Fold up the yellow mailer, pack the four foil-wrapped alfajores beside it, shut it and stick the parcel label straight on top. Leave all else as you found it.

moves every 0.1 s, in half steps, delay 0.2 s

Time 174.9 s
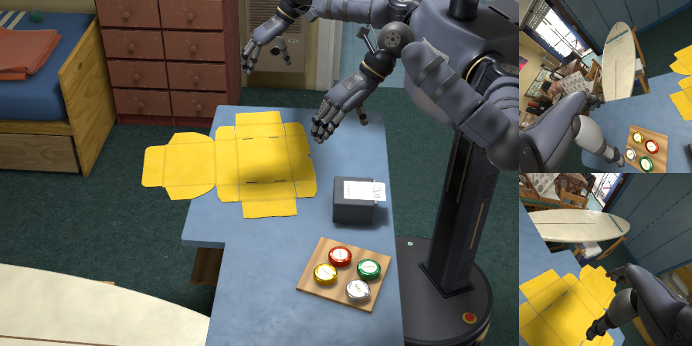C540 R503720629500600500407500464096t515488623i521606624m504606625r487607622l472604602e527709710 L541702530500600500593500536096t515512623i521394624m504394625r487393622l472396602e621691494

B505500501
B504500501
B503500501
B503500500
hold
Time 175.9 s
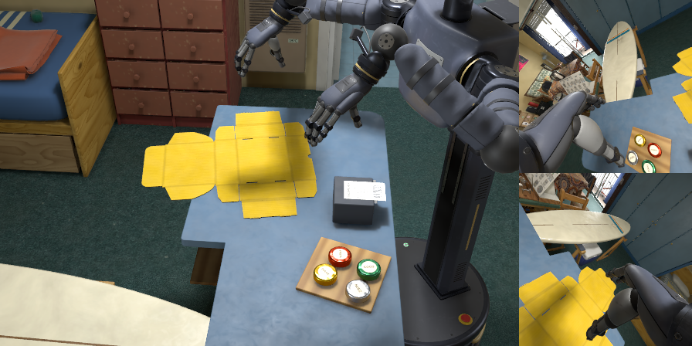C540 R499720627500600500407500464096t515488623i521606624m504606625r487607622l472604602e523709707 L538702528500600500593500536096t515512623i521394624m504394625r487393622l472396602e618691493

hold
hold
hold
hold
hold
hold
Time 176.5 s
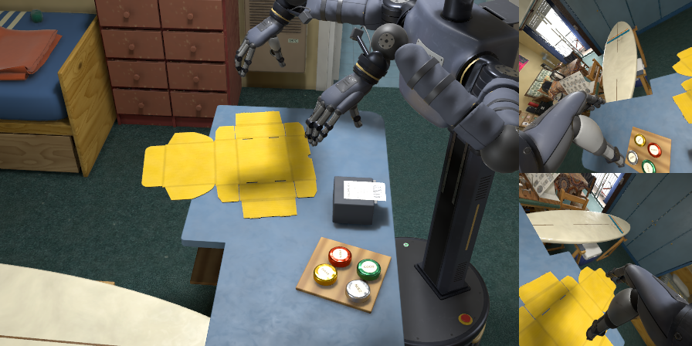C540 R499720627500600500407500464096t515488623i521606624m504606625r487607622l472604602e523709707 L538702528500600500593500536096t515512623i521394624m504394625r487393622l472396602e618691493

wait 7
B500500497
B500500486
B500500469
R499500506 L498500504 B500500453
B500500442
L497498507 B500500435
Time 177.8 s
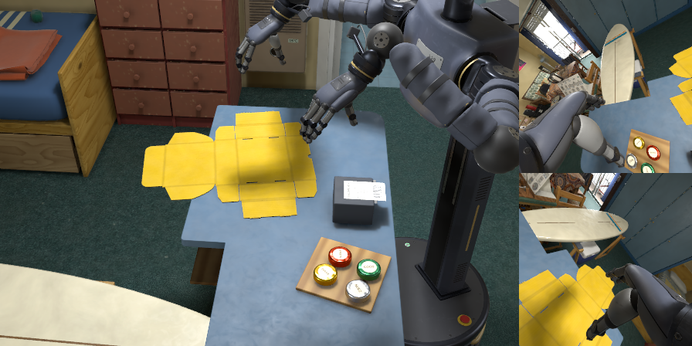C540 R499720632500600500405500468096t515488623i521606624m504606625r487607622l472604602e527709712 L534702532500600500595500532096t515512623i521394624m504394625r487393622l472396602e612691494

B500500432
B500500434
L502500499 B500500441
B500500452
L502500499 B500500466
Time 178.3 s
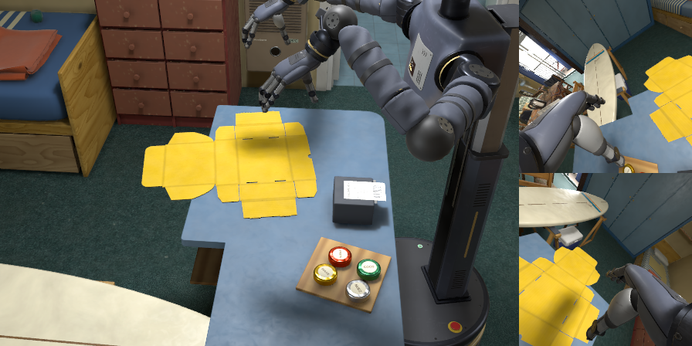C540 R504720666500600500400500492096t515488623i521606624m504606625r487607622l472604602e550709736 L513702560500600500600500509096t515512623i521394624m504394625r487393622l472396602e580691504

B500500483
L501500494
R500500493 L502500492
hold
hold
